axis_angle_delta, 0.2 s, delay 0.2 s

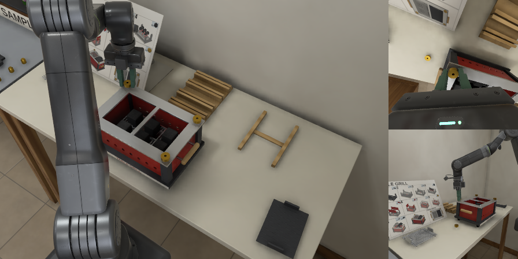R 509 284 158, -13 -6 -99, 42 -91 0, 25. Base. Camera -95 -343 984, 53 33 -78, 55 -84 2

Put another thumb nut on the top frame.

position: 0.0 0.0 0.0; gripper: 4.0
base: 0.0 0.0 0.0
